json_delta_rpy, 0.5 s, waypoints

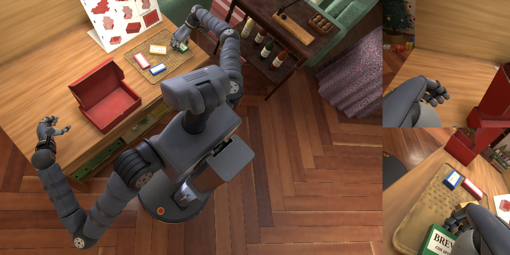R 552 -449 805, 0 0 -100, 0 100 0, 57, tips 14 1 124, 21 69 125, 4 78 125, -13 70 122, -28 90 109. L 464 322 930, 24 -70 -67, -94 -33 0, 50, tips 15 -15 124, 21 -80 126, 4 -79 125, -12 -80 122, -28 -81 109. Base. Camera -91 286 1917, 18 -36 -91, -66 -73 16

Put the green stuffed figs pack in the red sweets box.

{"right": {"position": {"x": -0.2, "y": 2.1, "z": 43.2}, "rotation": {"roll": 0.2, "pitch": 0.4, "yaw": -0.2}, "grip": 0.40, "thumb": {"thumb_x": 1.0, "thumb_y": 14.6, "thumb_z": 0.0}, "index": {"index_x": 0.1, "index_y": -7.7, "index_z": -2.0}, "middle": {"middle_x": 0.0, "middle_y": -4.5, "middle_z": -0.5}, "ring": {"ring_x": 0.0, "ring_y": -2.8, "ring_z": -0.7}, "little": {"little_x": 0.1, "little_y": -0.1, "little_z": 0.2}}, "left": {"position": {"x": 0.2, "y": 0.1, "z": -0.2}, "thumb": {"thumb_x": 0.2, "thumb_y": -0.2, "thumb_z": 0.0}, "index": {"index_x": 0.1, "index_y": -0.7, "index_z": -0.1}, "ring": {"ring_x": 0.0, "ring_y": -0.1, "ring_z": 0.0}, "little": {"little_x": 0.1, "little_y": -0.2, "little_z": 0.0}}}
